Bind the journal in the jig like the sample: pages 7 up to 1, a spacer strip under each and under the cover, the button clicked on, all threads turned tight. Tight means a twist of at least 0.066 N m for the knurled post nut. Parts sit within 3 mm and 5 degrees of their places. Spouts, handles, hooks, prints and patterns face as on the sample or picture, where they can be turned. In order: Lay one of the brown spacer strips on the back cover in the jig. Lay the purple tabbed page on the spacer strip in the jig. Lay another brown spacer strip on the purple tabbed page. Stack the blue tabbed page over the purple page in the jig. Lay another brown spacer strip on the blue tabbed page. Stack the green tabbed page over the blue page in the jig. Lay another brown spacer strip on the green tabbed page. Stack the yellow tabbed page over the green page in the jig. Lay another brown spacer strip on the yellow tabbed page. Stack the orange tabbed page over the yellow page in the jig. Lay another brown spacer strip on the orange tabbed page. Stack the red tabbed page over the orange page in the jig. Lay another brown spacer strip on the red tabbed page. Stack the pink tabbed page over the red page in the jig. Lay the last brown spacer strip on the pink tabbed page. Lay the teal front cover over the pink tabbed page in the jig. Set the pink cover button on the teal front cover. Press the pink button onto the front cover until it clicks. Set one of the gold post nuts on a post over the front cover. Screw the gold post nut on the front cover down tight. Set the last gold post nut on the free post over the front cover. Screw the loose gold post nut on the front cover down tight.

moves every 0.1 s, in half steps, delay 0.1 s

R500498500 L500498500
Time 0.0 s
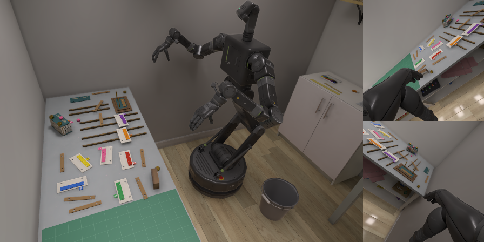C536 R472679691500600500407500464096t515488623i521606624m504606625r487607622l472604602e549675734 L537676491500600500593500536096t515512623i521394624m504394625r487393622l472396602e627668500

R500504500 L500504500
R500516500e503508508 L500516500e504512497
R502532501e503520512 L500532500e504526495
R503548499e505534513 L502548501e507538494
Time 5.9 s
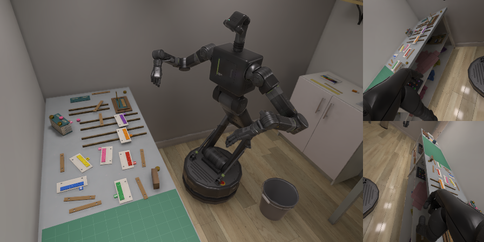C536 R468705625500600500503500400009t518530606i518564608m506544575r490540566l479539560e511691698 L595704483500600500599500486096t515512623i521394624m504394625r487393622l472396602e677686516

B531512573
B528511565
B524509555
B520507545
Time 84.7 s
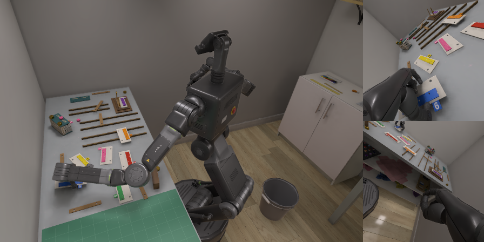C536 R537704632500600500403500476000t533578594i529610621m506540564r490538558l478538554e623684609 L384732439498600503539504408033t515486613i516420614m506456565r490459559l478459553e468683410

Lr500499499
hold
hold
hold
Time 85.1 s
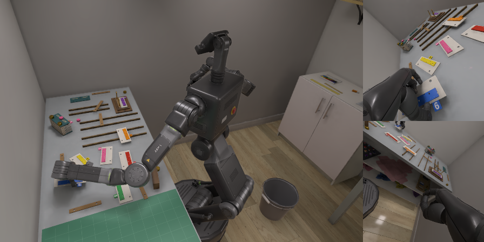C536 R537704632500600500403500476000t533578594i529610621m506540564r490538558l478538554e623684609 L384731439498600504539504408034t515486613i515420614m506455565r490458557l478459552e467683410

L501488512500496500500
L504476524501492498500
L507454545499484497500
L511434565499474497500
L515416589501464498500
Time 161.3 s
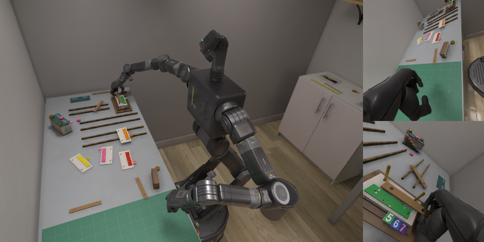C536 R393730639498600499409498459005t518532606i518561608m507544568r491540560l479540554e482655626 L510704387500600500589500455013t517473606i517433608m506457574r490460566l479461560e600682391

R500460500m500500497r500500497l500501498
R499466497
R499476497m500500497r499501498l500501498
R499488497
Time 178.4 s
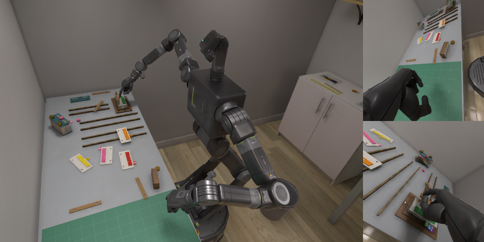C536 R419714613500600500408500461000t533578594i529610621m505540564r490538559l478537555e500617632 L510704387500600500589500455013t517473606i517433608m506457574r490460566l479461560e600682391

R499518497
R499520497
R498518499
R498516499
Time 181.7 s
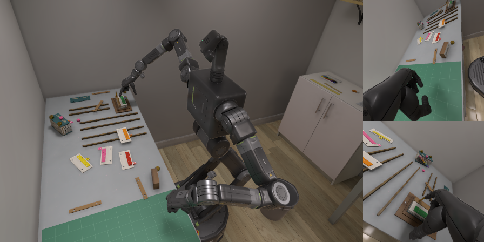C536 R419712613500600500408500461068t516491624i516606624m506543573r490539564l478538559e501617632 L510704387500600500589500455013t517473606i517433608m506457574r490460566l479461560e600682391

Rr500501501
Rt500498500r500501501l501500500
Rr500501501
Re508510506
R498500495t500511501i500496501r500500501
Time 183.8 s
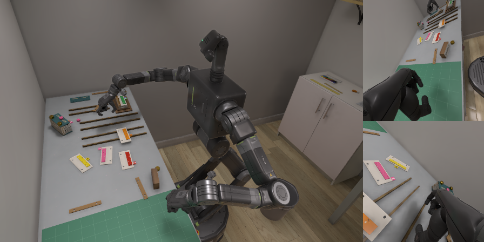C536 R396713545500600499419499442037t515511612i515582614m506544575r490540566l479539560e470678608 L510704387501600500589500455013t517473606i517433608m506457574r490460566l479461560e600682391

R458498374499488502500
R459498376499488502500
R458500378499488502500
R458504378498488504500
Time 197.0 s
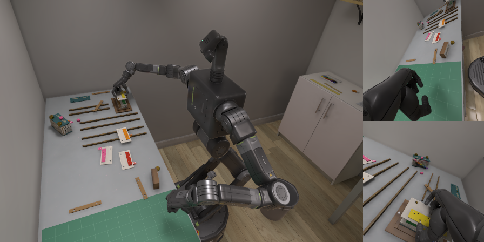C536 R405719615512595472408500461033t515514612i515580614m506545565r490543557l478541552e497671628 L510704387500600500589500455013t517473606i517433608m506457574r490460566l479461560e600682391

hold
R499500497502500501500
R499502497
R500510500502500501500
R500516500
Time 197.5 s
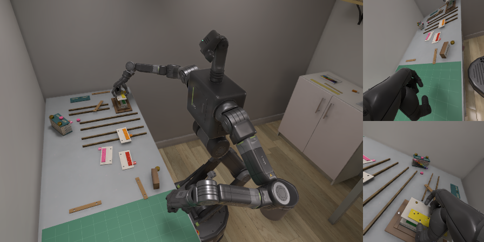C536 R405719615512595472408500461033t515514612i515580614m506545565r490543557l478541552e497672628 L510704387500600500589500455013t517473606i517433608m506457574r490460566l479461560e600682391

R499522497
R499524497
R499520497
R498510499t499502500
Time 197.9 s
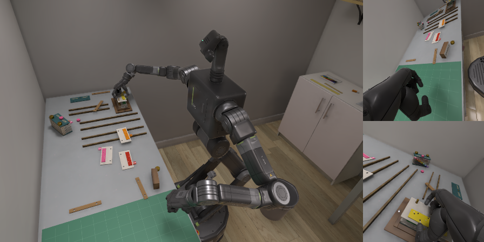C536 R406724615512595473408500461033t515514612i515580614m506545565r490543557l478541552e497674627 L510704387500600500589500455013t517473606i517433608m506457574r490460566l479461560e600682391

R498500499t500501500i500499500
R498494499t500499501i500501501
Rt500499502i500502502
R499496497t500499503i500502504
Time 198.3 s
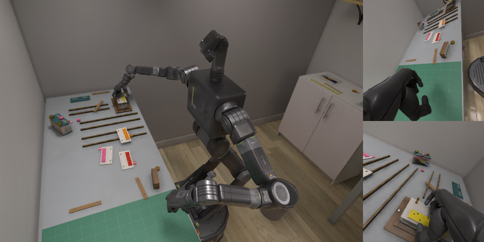C536 R405724615511596473408500461034t515514613i515581615m506545565r490543557l478541552e497674627 L510704387500600500589500455013t517473606i517433608m506457574r490460566l479461560e600682391

Rt500495508i500507509m500499504r500500502l500499502
Rt499492510i500504508m500499506l501498503
Rt500493508i500505505m500499507r500497504l501497503
Rt502496504m500500505r500499503l501499504
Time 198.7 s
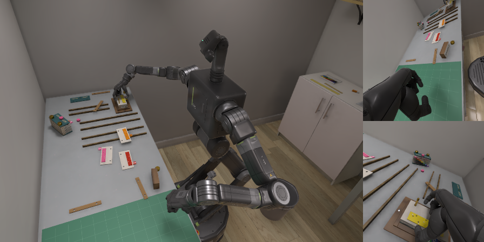C536 R406724615511596473408500461044t514507622i515588624m506544569r490542559l478539555e497674627 L510704387500600500589500455013t517473606i517433608m506457574r490460566l479461560e600682391

Rt503498501i500502501m500500503l500500504
R498494499m500500502r500500502
R498486499t499499500r500500502
R499470497r500500502
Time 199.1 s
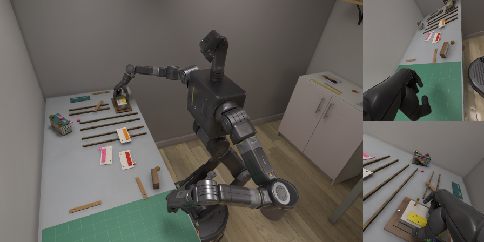C536 R405724615512596473408500461048t517504624i515590625m506543574r490541563l478539559e497674628 L510704387500600500589500455013t517473606i517433608m506457574r490460566l479461560e600682391

R499452497r500500502l501500501
R498438495502498501500
R495426491502494501500
R489430477504486502500t500503497i500495492r500499501e483460507
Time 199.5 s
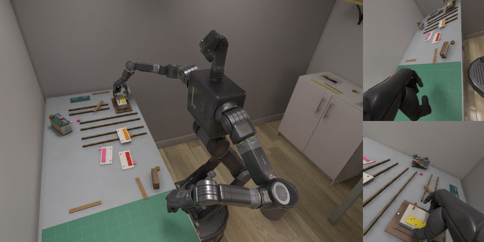C536 R405714615511596473408500461048t515503625i515590626m506543574r490541565l479539560e497670629 L510704387500600500589500455013t517473606i517433608m506457574r490460566l479461560e600682391

R477444456507476503500t501508490i501489484e467450504
R470468442511468505500t501511483i501490484
R467484438512466508500t500508485i501491490
R468494441509466509500t500510491i501490496
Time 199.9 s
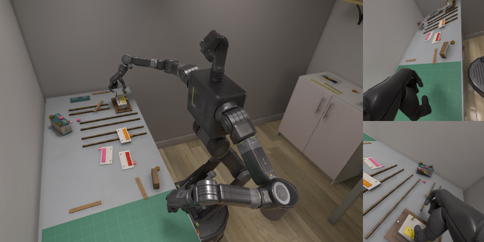C536 R401705606513597481416500445032t516514612i516578610m506543574r490540566l479539560e489660629 L510704387501600500589500455013t517473606i517433608m506457574r490460566l479461560e600682391

R471498440508466511500t501510497i501491499
R468498436507464512500t502511499e450540461
R465500426509458513500t501509500i500495500e440560445
R459498418509454513500t500499500i500499500
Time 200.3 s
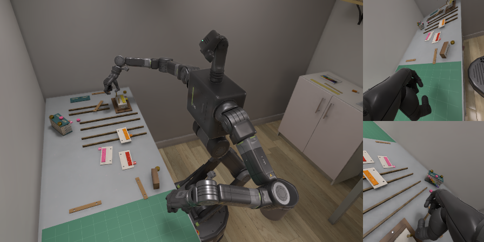C536 R395704595509599490433498426015t517526606i517568608m506543574r490540566l479539560e479665622 L510704387500600500589500455013t517473606i517433608m506457574r490460566l479461560e600682391

R459498418508454515500t499497499i500496499m500500498r500500498l500501498
R466494428507460514500t500497500i500498500m500500501r500500501l500501500
R476496449506472512500t500503500m500500501r500500501
R485496471503484508500m500500501l500500501
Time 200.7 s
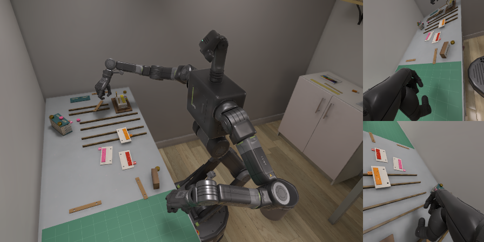C536 R387704580502600497458498409014t517525606i518565607m506543574r490540566l479540559e468670611 L510704387501600500589499455013t517473606i517433608m506457574r490460566l479461560e600682391

R494498488
R500498496499498502500t500501499i500497499m500500499r500500499l500500499
Rt500502500i500499500m500501500r500501500l500499500
R500498500i500498499m500500499r500500499
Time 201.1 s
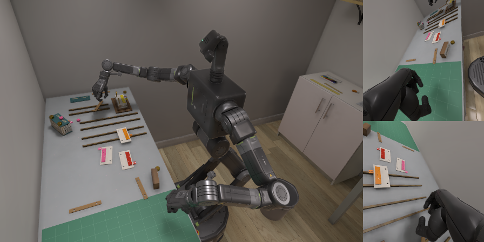C536 R386704577499600498463498407010t517528606i518564607m506543574r490540566l479539559e467670610 L510704387501600500589500455013t517473606i517433608m506457574r490460566l479461560e600682391

Rt500499500i500501500m500500501r500500501
Rt501501500
hold
R502498501t500501500
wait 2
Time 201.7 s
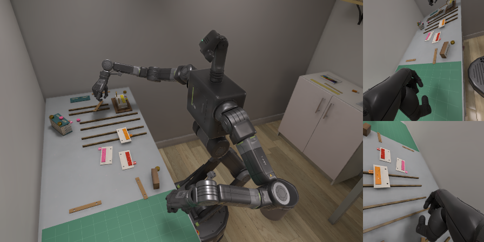C536 R386704577499600498463498407009t518530606i518564607m506543574r490540567l478539560e467670610 L510704387501600500589500455013t517473606i517433608m506457574r490460566l479461560e600682391

hold
B500501502
B501504512
B502510527
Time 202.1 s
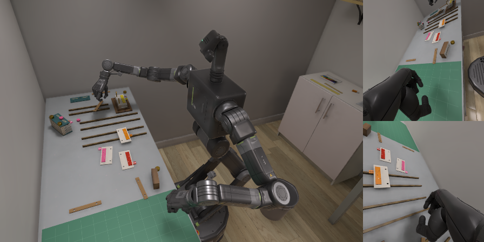C536 R385704575499600498464497407009t517530606i518564607m506543574r490540567l478539560e466670608 L511704387501600500590499456013t517473606i517433608m506457574r490460566l479461560e601682391

B502516545
B503522558
B503525567
R502498496 B503527570
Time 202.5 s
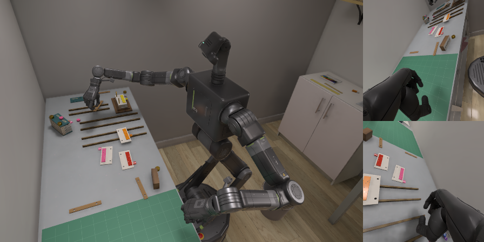C536 R379704541499600498479497402009t517530606i518564607m506543574r490540567l478539560e453670586 L533704374501600500596499471013t517473606i517433608m506457574r490460566l479461560e621682393

B503525568
B503523561
B502518552
B501513535
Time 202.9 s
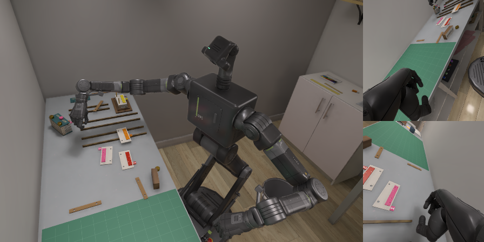C536 R379704500500600498497498400009t517530606i518564607m506543574r490540567l478539560e444670559 L560704364500600500599500488013t517473606i517433608m506457574r490460566l479461560e643682398

B501506519
B502504510
B504506518
B507511535
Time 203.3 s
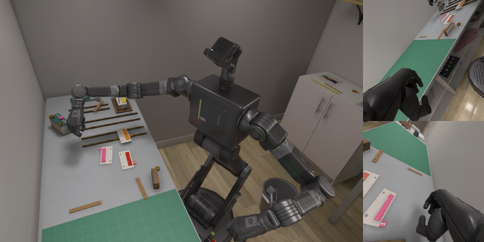C536 R380704490500600497502497400009t517530606i518564607m506543574r490540567l478539560e442670550 L568704363500600500600500494013t517473606i517433608m506457574r490460566l479461560e649682401

B509516552
B512521564
B513524569
B513524570
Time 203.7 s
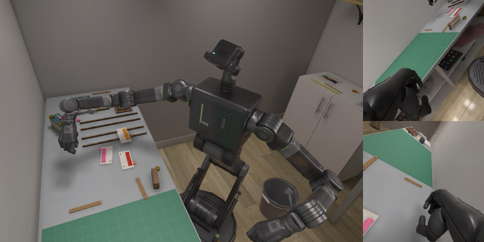C536 R385704449500600498519498402009t517530606i518564607m506543574r490540567l478539560e435670521 L593704357500600500599500511013t517473606i517433608m506457574r490460566l479461560e666682409

B511522565
B510518556
B508514543
B505508527
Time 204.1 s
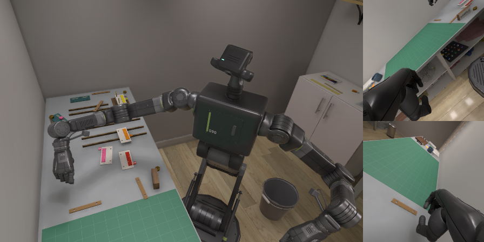C536 R397704413501600498535498406009t517530606i518564607m506543574r490540567l478539560e434670492 L617704356500600501596500528013t517473606i517433608m506457574r490460566l479461560e680682420

hold
hold
hold
hold
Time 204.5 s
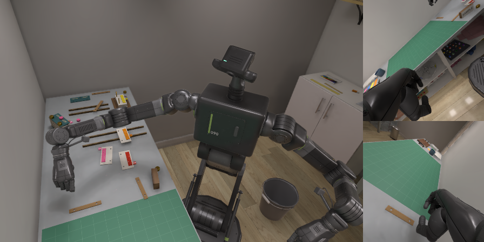C536 R398704409501600498537498407009t517530606i518564607m506543574r490540567l478539560e434670489 L619704357500600500596500529013t517473606i517433608m506457574r490460566l479461560e682682422

hold
hold
R502506487
R499516479502498501500
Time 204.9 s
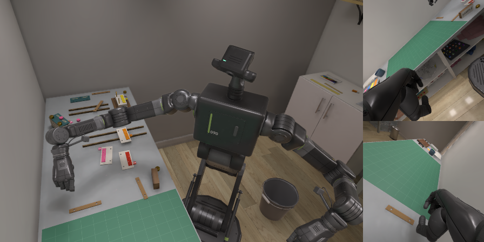C536 R398704409501600498537498407009t517530606i518564607m506543574r490540567l478539560e435670488 L619704357500600500596500529013t517473606i517433608m506457574r490460566l479461560e682682422

R498534477502496501500
R498550481
R499568488
R500578496
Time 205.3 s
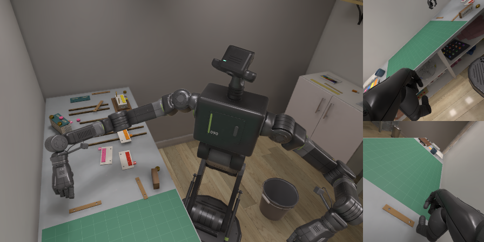C536 R398714405501600499539499408009t517530606i518564607m506543574r490540567l478539560e436674483 L619704357500600500596500529013t517473606i517433608m506457574r490460566l479461560e682682422

R500572500
R502562501
R500544500
R500532500
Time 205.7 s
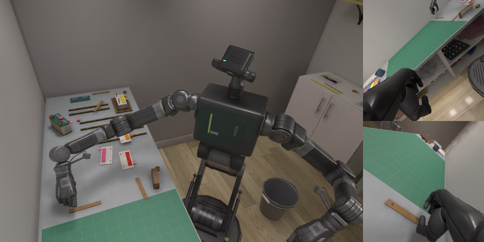C536 R398727405501600499539498408009t517530606i518564607m506543574r490540567l478539560e438678481 L619704357500600500596500529013t517473606i517433608m506457574r490460566l479461560e682682422

R500520500500500500500
R500514500
R500506500
R500504500
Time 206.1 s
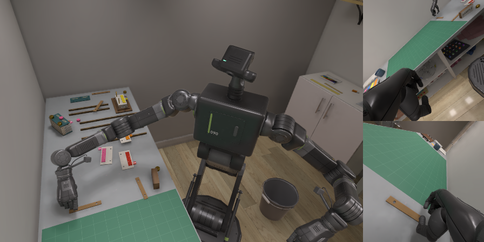C536 R398731405501600499539498408009t517530606i518564607m506543574r490540567l478539560e439679480 L619704357500600500596500529013t517473606i517433608m506457574r490460566l479461560e682682422

hold
hold
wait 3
R507498503t500497500i500503500
R518498509
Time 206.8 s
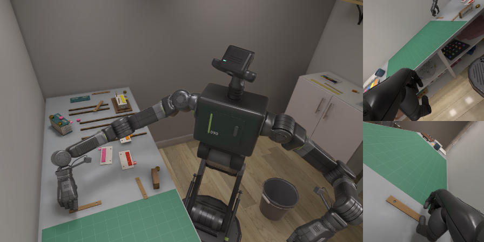C536 R398731405501600499539498408009t517530606i518564607m506543574r490540567l478539560e439679481 L619704357500600500596500529013t517473606i517433608m506457574r490460566l479461560e682682422

R534500516
R545504521
R545510521
R539520516
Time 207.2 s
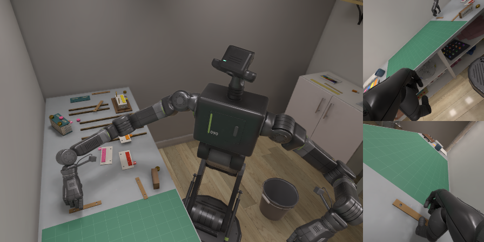C536 R405732408500600499539499408013t517527606i518567607m506543575r490540567l478539560e440682491 L619704357500600500596500529013t517473606i517433608m506457574r490460566l479461560e682682422

R523530509
R510540502
R502540501
R500536500
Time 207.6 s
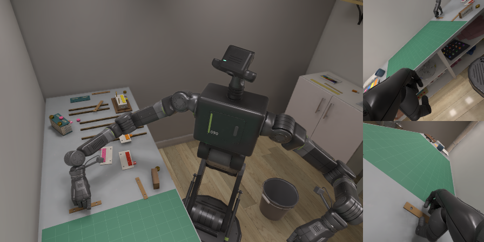C536 R409738410501600498539498408013t517527606i518567607m506543575r490540567l478539560e442685493 L619704357500600500596500529013t517473606i517433608m506457574r490460566l479461560e682682422

R498524499
R501514498
R502510501i499500501
hold
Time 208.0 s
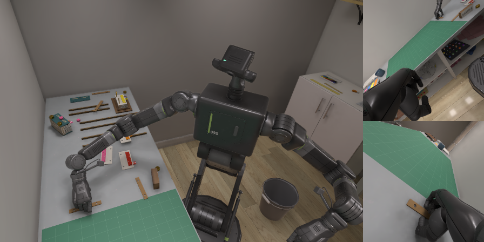C536 R409742410500600498538498408013t517527605i518567607m506543575r490540567l478539560e442686492 L619704357500600500596500529013t517473606i517433608m506457574r490460566l479461560e682682422

R500510500t500502501i500498501
Rt500504501i500496501
hold
Ri500496501
Rt500503501i500496501
